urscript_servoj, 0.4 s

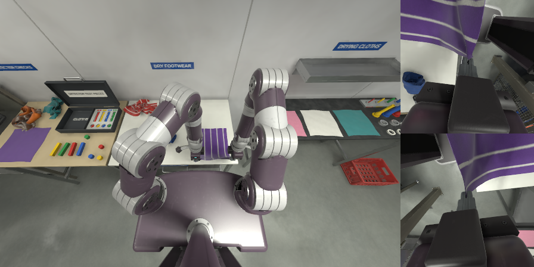R joints 1 43 15 132 1 -3 -92, 277 -195 1003, -13 0 -99, 99 0 -13, 2. L joints -34 31 37 109 23 11 -79, 273 25 1001, -14 0 -99, -99 0 14, 2. Torso joints 904. Base. Head 0 60. Camera 9 -1 1763, 50 0 -87, 0 -100 0
servoj([0.0238, 0.7525, 0.2650, 2.3111, 0.0124, -0.0535, -1.6080]) # right
rq_move(250) # right
servoj([-0.5959, 0.5455, 0.6386, 1.8973, 0.4037, 0.1960, -1.3802]) # left
rq_move(249) # left
set_torso([0.904])
set_base([0.000, 0.000, 0.0000])
set_head([0.0003, 1.0477])

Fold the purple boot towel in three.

servoj([0.0221, 0.8199, 0.2584, 2.2326, 0.0083, -0.0255, -1.6021]) # right
rq_move(254) # right
servoj([-0.5666, 0.6173, 0.6344, 1.8285, 0.3854, 0.2081, -1.3909]) # left
rq_move(247) # left
set_base([0.000, 0.000, 0.0001])
